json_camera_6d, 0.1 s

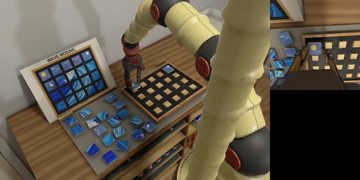R -6 -35 1259, 5 71 71, 79 -46 41, 50. Base. Camera 940, -5 -71 -70
{"arm": {"position": [-0.006, -0.035, 1.259], "rotation": [-0.615, -0.535, 0.580, 0.787, -0.464, 0.406], "gripper": 0.050}, "base": [0.000, 0.000, 0.000]}

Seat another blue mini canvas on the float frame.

{"arm": {"position": [-0.007, -0.032, 1.261], "rotation": [-0.615, -0.534, 0.580, 0.787, -0.464, 0.407], "gripper": 0.046}, "base": [0.000, 0.000, 0.000]}
